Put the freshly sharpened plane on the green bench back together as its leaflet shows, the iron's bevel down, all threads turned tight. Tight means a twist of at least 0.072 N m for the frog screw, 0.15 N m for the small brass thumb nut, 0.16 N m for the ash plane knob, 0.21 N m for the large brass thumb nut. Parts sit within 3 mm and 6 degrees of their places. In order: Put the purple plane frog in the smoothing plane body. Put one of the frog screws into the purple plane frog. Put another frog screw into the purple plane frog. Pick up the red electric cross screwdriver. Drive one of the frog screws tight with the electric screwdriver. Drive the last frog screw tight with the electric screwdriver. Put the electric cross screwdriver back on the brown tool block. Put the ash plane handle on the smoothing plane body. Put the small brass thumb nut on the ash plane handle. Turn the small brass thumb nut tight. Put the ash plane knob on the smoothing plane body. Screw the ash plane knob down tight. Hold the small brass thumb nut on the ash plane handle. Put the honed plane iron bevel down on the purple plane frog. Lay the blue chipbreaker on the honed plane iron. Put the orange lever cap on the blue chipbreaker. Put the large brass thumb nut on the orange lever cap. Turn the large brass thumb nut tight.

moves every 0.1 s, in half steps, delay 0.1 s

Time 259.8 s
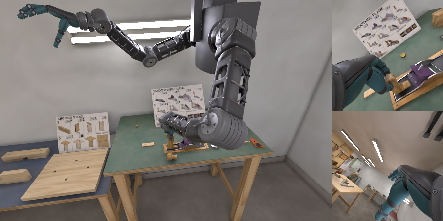C529 R387498401430557457451418470096t515488623i521606624m504606625r487607622e470539496 L498648433499600503510504401019t515470624i524437625m506436625r490457556e535565332

hold
Lt501490498i499506498m500505498
Lt500501500i500501500m500501500
Lt500502500i500498500m500498500
Lt500504500i500496500m500496500
Lt500508500i500491500m500491500r500501502
Li500491500m500491500r500501505
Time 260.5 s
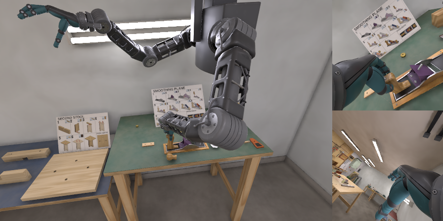C529 R387498401430557457452418470096t515488623i521606624m504606625r487607622e470539496 L498648432499600503510503401026t515474624i524433626m506432625r490457556e535565332

Li500495500m500495500r500501505
Li500499500m500499500r500501505
Li500501500m500501500r500501505
Lr500501504
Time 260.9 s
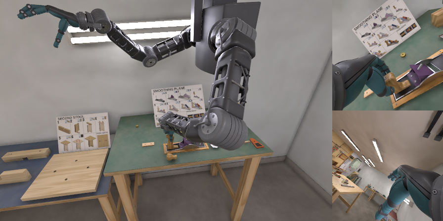C529 R387498401430557457452418470096t515488623i521606624m504606625r487607622e470539496 L498648432499600503510503401039t515480624i524426626m506426626r490459562e535565332

L501486502r500501503
L501464502
L500446500
L502442499
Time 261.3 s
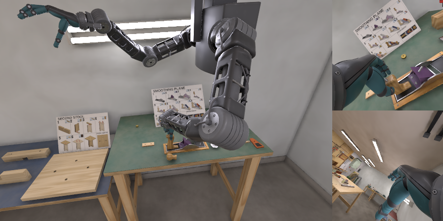C529 R387498401430557457452418470096t515488623i521606624m504606625r487607622e470539496 L498643433499600503510503401038t515480624i524427626m506426626r490460566e536564331

L503454500
L501476502
hold
L500500500
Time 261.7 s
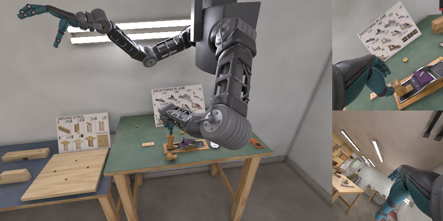C529 R387498401430557457452418470096t515488623i521606624m504606625r487607622e470539496 L498636433499600503510503401038t515480624i524427626m506426626r490460566e536561329

hold
hold
Lt500503501i500495501m500498500r500500501
Lt500513502i499485502m500490501r500502513
Lt500524500i498476500m499479501r498488541
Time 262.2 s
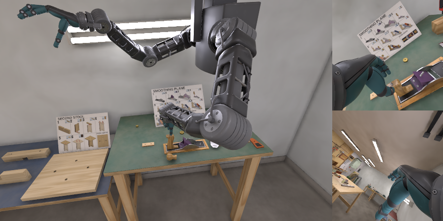C529 R387498401430557457451418470096t515488623i521606624m504606625r487607622e470539496 L498636432499600503510503401040t515481625i524425626m506426626r490460566e536561329

Lt500526498i497478498m498475500r497456552
Lt501519497i498484497m498478499r497439538
Lr500453513
Lr501475500
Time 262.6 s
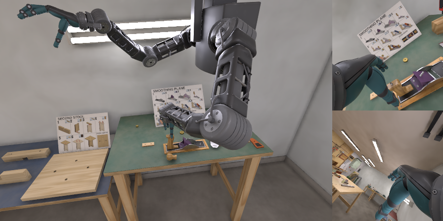C529 R387498401430557457452418470096t515488623i521606624m504606625r487607622e470539496 L498636432499600503510503401096t515509624i521398625m505399626r487421622e536561329

Li500499500r500488498
L500496500t500490501i500505501m500506499r500504499
L500480500t500484501i500512501m500512499r500510499
L498466501t499486501i500511500m500511500r500511500
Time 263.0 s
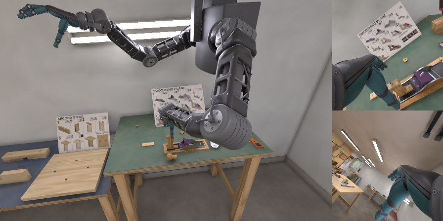C529 R387498401430557457452418470096t515488623i521606624m504606625r487607622e470539496 L498636433499600503510503401096t516509624i521397625m504395626r488397622e536561329

L500472500t499488500i500508499m500513500r500512500
L500488500t500488500i500508499m500512500r500512500
Lt500487500i500511500m500512500r500512500
Lt500489500i500512500m500512500r500512500
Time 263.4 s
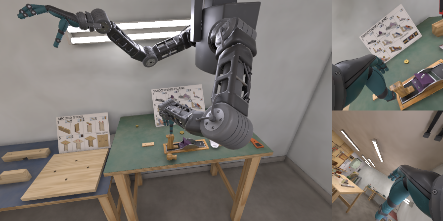C529 R387498401430557457452418470096t515488623i521606624m504606625r487607622e470539496 L498631432499600503510503401064t515491625i521411625m504412625r488414622e536559328

Lt500492500i500512500m500512500r500510500
Lt500498500i500505500m500505500r500505500
Lt500498500i500505500m500504500r500503500
L503500500t501493499i500505500
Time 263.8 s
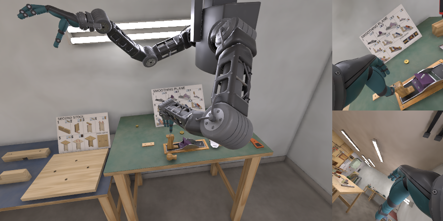C529 R387498401430557457451418470096t515488623i521606624m504606625r487607622e470539496 L498631433499600503510503401039t515480625i521425625m504426625r488426622e536559328

Lt500498500i500503500
Lt501492498i500505499m500503499
Lt500502500i500499500m500501500
hold
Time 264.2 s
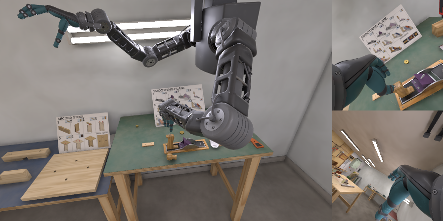C529 R387498401430557457452418470096t515488623i521606624m504606625r487607622e470539496 L499631433499600503510503401029t516474624i521431625m504429625r488428622e536559328

Lt499505501
B501500496
B505500485
B511500468
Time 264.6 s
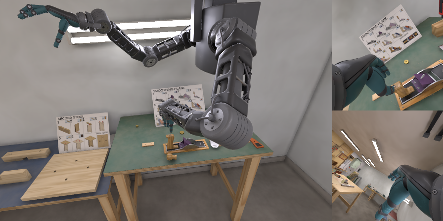C529 R387498402430557458451418470096t515488623i521606624m504606625r487607622e470539497 L498631433499600503509503400035t515478624i521428625m504428625r488428622e536559328

B517500451
B522501438
B525502430
B526504426
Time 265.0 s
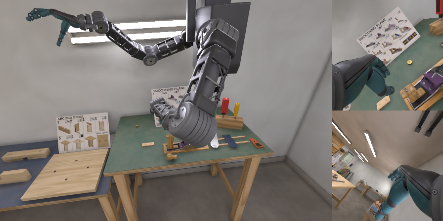C529 R374498426424557468448418478096t515488623i521606624m504606625r487607622e470539507 L489631441500600503495503400035t515478624i521428625m504428625r488428622e515559331

B526505426
B524505431
B520505441
B515505455
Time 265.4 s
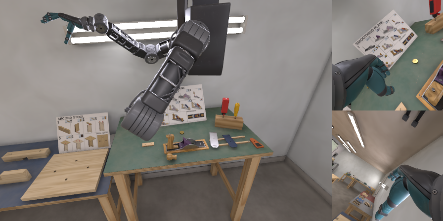C529 R362497462419557484444418489096t515488623i521606624m504606625r487607622e473539522 L478631454500600503475503403035t515478624i521428625m504428625r488428622e480559341

B509504471
hold
hold
hold
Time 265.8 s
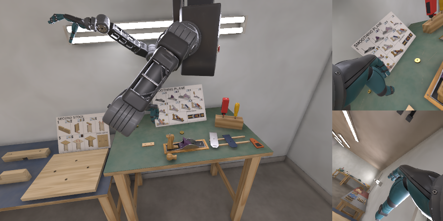C529 R360497474418557489444418493096t515488623i521606624m504606625r487607622e475539528 L475631458500600503468503405035t515478624i521428625m504428625r488428622e466559347

hold
hold
hold
L474522525500482500500
L445544549497464500500
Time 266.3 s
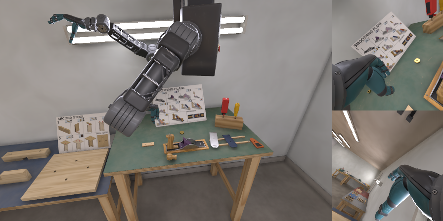C529 R360498474419557489444418492096t515488623i521606624m504606625r487607622e475539528 L475631458500600503468503405035t515478624i521428625m504428625r488428622e466559347

L429556566497456500500
L429556566498456501500
L430556563498454501500
L429556566498454501500
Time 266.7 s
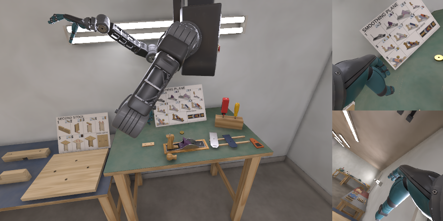C529 R360497474418557489444418492096t515488623i521606624m504606625r487607622e475539528 L463640469500600502495502400035t515478624i521428625m504428625r488428622e468569356

L428556564498454501500
L429556566498454501500
L428556564498452501500
L429556566498454501500
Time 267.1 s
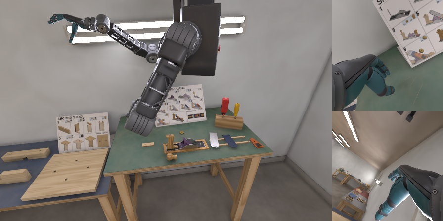C529 R360498474419557489443418492096t515488623i521606624m504606625r487607622e475539528 L449652482501600501526501403035t515478624i521428625m504428625r488428622e472579372

L431554562497456502500
L438548557497460502500
L456532538500472503500
L478516517500484503500
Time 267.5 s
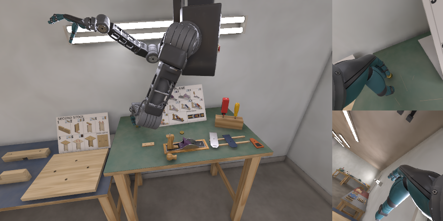C529 R360498474419557489444418492096t515488623i521606624m504606625r487607622e475539528 L436662494501600500554499416035t515478624i521428625m504428625r488428622e478586392

L491506502
hold
hold
hold
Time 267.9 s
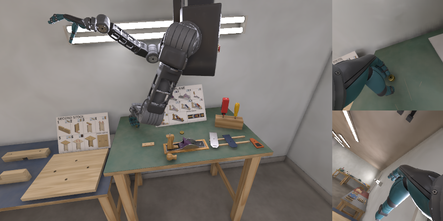C529 R360498474418557489444418492096t515488623i521606624m504606625r487607622e475539528 L433664497500600500559500420035t515478624i521428625m504428625r488428622e479586396

hold
L500506510501502502500
L498514517501504502500
L497516520502504503500
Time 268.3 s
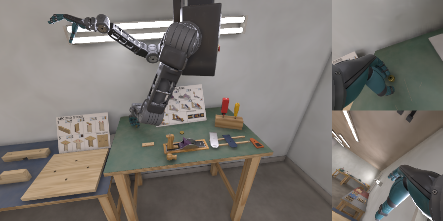C529 R360498474418557489444418492096t515488623i521606624m504606625r487607622e475539528 L433665498499600500559500419035t515478624i521428625m504428625r488428622e479586397

L496514515
L500514507
L500510503
hold
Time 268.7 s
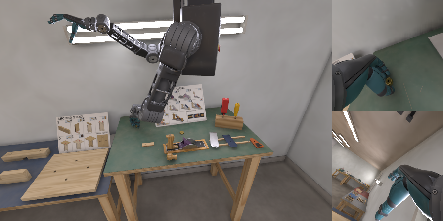C529 R360497474418557489444418492096t515488623i521606624m504606625r487607622e475539528 L433667501498600501558502418036t515479624i521428625m504428625r488428622e479586401

Lt500499500
L502506499
Lt500498500
hold
Lt500494500i500505500m500505500r500505500
L500502497
L500500497i500505500m500505500r500505500
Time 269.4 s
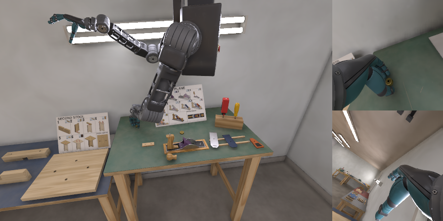C529 R360498474418557489444418492096t515488623i521606624m504606625r487607622e475539528 L432667501499600501558501418035t515479625i521429625m504430625r488429622e479586401

Lt500493500i500505500m500505500r500505500
Lt500494500i500505500m500505500r500505500
Lt500494500i500506500m500505500r500505500
Lt500494500i500506500m500505500r500505500
